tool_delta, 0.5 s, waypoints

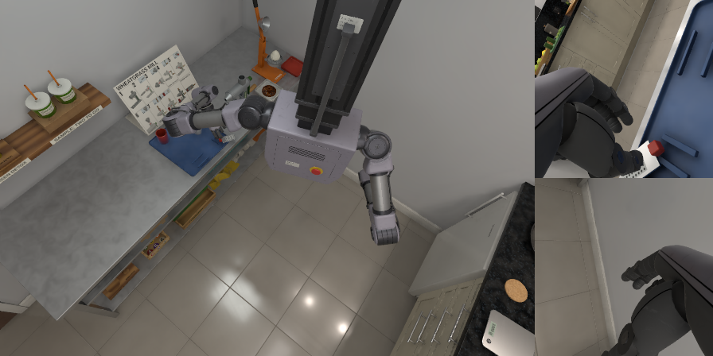R 640 1419 730, 30 92 -24, 0 25 97, 96, tips 15 -12 123, 26 105 124, 5 106 125, -16 106 122, -40 102 103. L -168 1388 986, 26 96 7, -36 3 93, 30, tips 15 -24 125, 23 -69 125, 5 -69 125, -11 -40 67, -27 -38 60. Base. Camera 1475, 6 88 46, 100 -7 0

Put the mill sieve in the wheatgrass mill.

Rt500500500i500500500r500500500 L507503556500501501501t500500500i500500500m500500500r500500500l500500500 B500500500
